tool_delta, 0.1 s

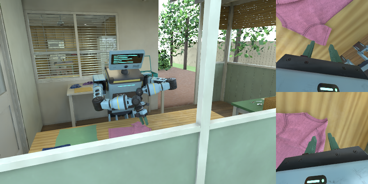R 44 639 1364, 33 94 -2, 66 -25 -71, 39. L -15 642 1582, -9 99 -10, -75 0 66, 49. Base. Camera 1547, 0 26 96, 100 2 0

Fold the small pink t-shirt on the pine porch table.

R495497496500502506500 L502501498499501507500
